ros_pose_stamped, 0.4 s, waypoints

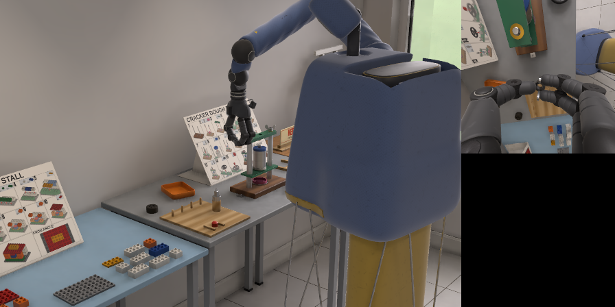R 612 -40 968, -1 1 -100, -100 9 1, 6, tips 0 -15 158, 15 14 160, -15 13 159. Base. Camera -1339 1729 1815, 71 -63 -32, -66 -75 0
pose: {position: {x: 0.6116, y: -0.0403, z: 0.9685}, orientation: {x: -0.674, y: 0.739, z: 0.006, w: 0.000}}
gripper: {position: 0.0058}
thumb: {thumb_x: 0.0000, thumb_y: -0.0150, thumb_z: 0.1583}
index: {index_x: 0.0152, index_y: 0.0138, index_z: 0.1601}
middle: {middle_x: -0.0152, middle_y: 0.0130, middle_z: 0.1594}
base: {forward: 0.0000, left: 0.0000, turn_left: 0.000}

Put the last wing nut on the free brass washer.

pose: {position: {x: 0.6454, y: -0.1063, z: 0.9940}, orientation: {x: -0.602, y: 0.799, z: 0.002, w: -0.004}}
gripper: {position: 0.0000}
thumb: {thumb_x: 0.0000, thumb_y: -0.0088, thumb_z: 0.1550}
index: {index_x: 0.0152, index_y: 0.0071, index_z: 0.1567}
middle: {middle_x: -0.0152, middle_y: 0.0087, middle_z: 0.1573}
base: {forward: 0.0000, left: -0.0001, turn_left: -0.001}
